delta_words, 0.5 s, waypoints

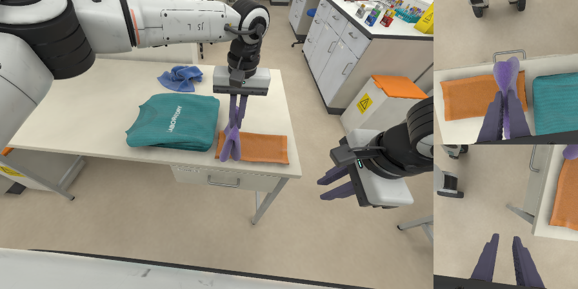R 268 393 172, 1 99 14, 9 -14 99, 26. L 57 363 370, 0 100 0, -100 0 9, 10. Base. Head 6 52. Camera 1365, 0 78 62, 100 0 0

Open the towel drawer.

R left 1 tipleft 1 L right 0 tipaway 0 close 4 B500500501
